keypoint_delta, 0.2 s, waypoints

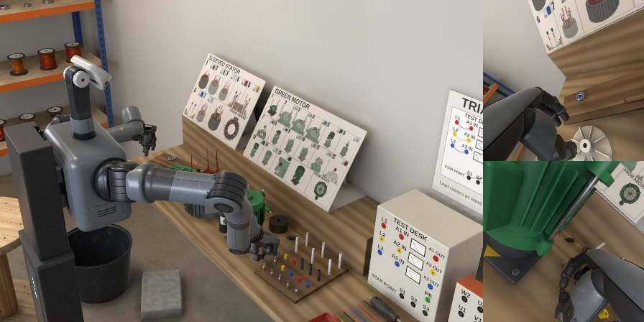R 78 1277 1648, 0 100 -1, 77 1 64, 0, tips 17 34 107, 25 54 109, 6 45 64, -14 43 57. L -383 1173 2235, 0 100 -1, -22 -1 -98, 36, tips 17 -20 123, 26 -73 125, 6 -73 125, -13 -40 67. Base. Camera 1292, 0 48 88, 100 0 0

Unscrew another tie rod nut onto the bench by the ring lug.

R500509500497500498504500503t502506498i500493496m500500500r500500500 L500501500501500504499500496t500500500i500501500m500500500r500500500 B500500500
